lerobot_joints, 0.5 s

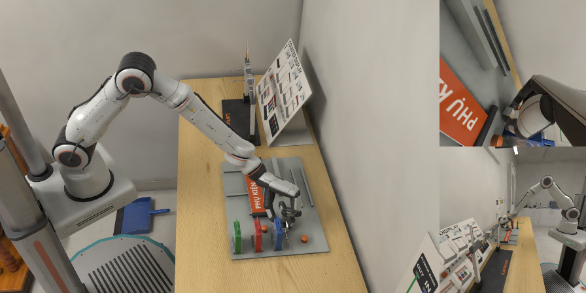R joints 37 36 106 -113 29 71, 520 -504 34, -31 -50 -81, 85 -53 0, 7, tips 21 45 176, 22 84 178, 9 62 105, -14 57 94, -30 56 85. Torso joints 555. Base. Camera -112 -1056 1168, 42 60 -68, 80 -60 -3
{"j1.pos": 37.3, "j2.pos": 36.3, "j3.pos": 105.8, "j4.pos": -113.0, "j5.pos": 29.5, "j6.pos": 71.4, "grip.pos": 5, "thumb_x.pos": 21.3, "thumb_y.pos": 44.9, "thumb_z.pos": 176.2, "index_x.pos": 22.4, "index_y.pos": 83.8, "index_z.pos": 177.8, "middle_x.pos": 9.3, "middle_y.pos": 62.0, "middle_z.pos": 105.1, "ring_x.pos": -14.5, "ring_y.pos": 56.9, "ring_z.pos": 93.8, "little_x.pos": -30.3, "little_y.pos": 55.6, "little_z.pos": 84.6, "t1.pos": 555.4, "forward.pos": 0.0, "left.pos": 0.0, "turn_left.pos": 0.0}

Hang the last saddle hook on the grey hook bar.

{"j1.pos": 37.3, "j2.pos": 36.3, "j3.pos": 105.8, "j4.pos": -113.0, "j5.pos": 29.5, "j6.pos": 71.4, "grip.pos": 0, "thumb_x.pos": 22.3, "thumb_y.pos": 50.9, "thumb_z.pos": 175.2, "index_x.pos": 23.4, "index_y.pos": 78.9, "index_z.pos": 176.8, "middle_x.pos": 9.4, "middle_y.pos": 61.3, "middle_z.pos": 96.2, "ring_x.pos": -14.3, "ring_y.pos": 57.7, "ring_z.pos": 85.7, "little_x.pos": -29.1, "little_y.pos": 56.7, "little_z.pos": 77.6, "t1.pos": 555.4, "forward.pos": -0.2, "left.pos": 0.2, "turn_left.pos": 0.0}
